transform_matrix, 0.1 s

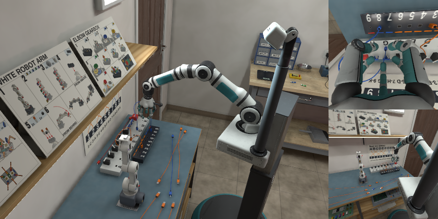R 746 87 188, 9 -3 -100, 64 77 4, 48, tips 0 -32 146, 31 -10 146, 19 26 147, -19 26 147, -31 -10 147. Base. Camera -232 1455 1289, 44 -72 -53, -84 -54 5
matrix: -0.765 0.638 0.094 0.746 0.638 0.769 -0.032 0.087 -0.093 0.036 -0.995 0.188; gripper: 0.048; thumb: 0.000 -0.032 0.146; index: 0.031 -0.010 0.146; middle: 0.019 0.026 0.147; ring: -0.019 0.026 0.147; little: -0.031 -0.010 0.147
base: 0.000 0.000 0.000

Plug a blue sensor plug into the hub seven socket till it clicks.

matrix: -0.765 0.638 0.087 0.723 0.638 0.769 -0.032 0.081 -0.088 0.031 -0.996 0.222; index: 0.030 -0.010 0.146; middle: 0.019 0.025 0.147; little: -0.031 -0.009 0.147
